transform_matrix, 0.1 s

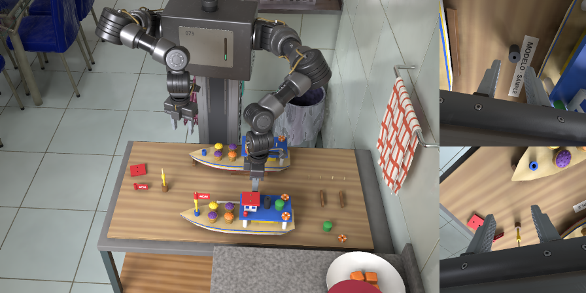R 471 -20 209, 0 0 -100, 23 97 0, 55. L 588 264 103, 0 -3 -100, 99 12 0, 37. Base. Camera 1661 355 1328, -70 -14 -70, -19 98 -1
right matrix: -0.973 0.230 -0.004 0.471 0.230 0.973 -0.002 -0.020 0.004 -0.003 -1.000 0.209; gripper: 0.055
left matrix: -0.117 0.993 -0.001 0.588 0.993 0.117 -0.030 0.264 -0.030 -0.005 -1.000 0.103; gripper: 0.037
base: 0.000 0.000 0.000

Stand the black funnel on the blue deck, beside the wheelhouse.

right matrix: -0.973 0.230 -0.004 0.470 0.230 0.973 -0.002 -0.020 0.004 -0.003 -1.000 0.209
left matrix: -0.125 0.992 0.005 0.589 0.992 0.125 -0.003 0.266 -0.004 0.004 -1.000 0.081
base: 0.000 0.000 -0.001
